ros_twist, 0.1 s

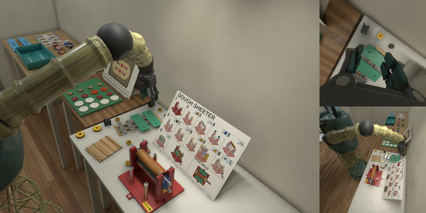R 822 215 130, 15 6 -99, 48 -88 2, 58. Base. Camera 342 -882 913, 36 73 -58, 91 -42 3

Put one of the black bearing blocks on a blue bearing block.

twist: {linear: {x: 0.087, y: 0.195, z: -0.096}, angular: {x: 0.06, y: -0.04, z: -0.32}}
gripper: {position: 0.058}
cmd_vel: {linear: {x: 0.000, y: 0.000}, angular: {z: 0.00}}
